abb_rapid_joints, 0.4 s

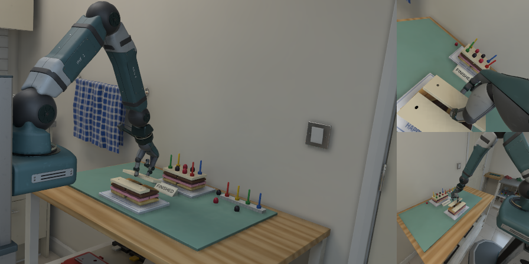R joints -7 35 119 2 11, 533 82 111, -23 9 -97, 97 -3 -23, 25, tips 15 19 124, 15 74 125, 6 44 66. Torso joints 721. Base. Camera -469 -996 572, 76 63 -19, 65 -75 10
MoveAbsJ [-7.3,34.8,119.4,1.6,10.9], vmax, fine, tool0;
g_MoveTo 25.0;
Set_thumb [15.4,18.6,124.1];
Set_index [15.4,73.6,125.0];
Set_middle [6.4,43.6,65.5];
Set_torso [721.0];
Set_base [0.0,0.0,0.0];

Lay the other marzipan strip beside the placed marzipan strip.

MoveAbsJ [-8.0,34.9,119.3,1.9,11.1], vmax, fine, tool0;
g_MoveTo 10.3;
Set_thumb [15.9,23.9,123.4];
Set_index [15.9,68.5,124.3];
Set_middle [6.4,43.6,65.4];
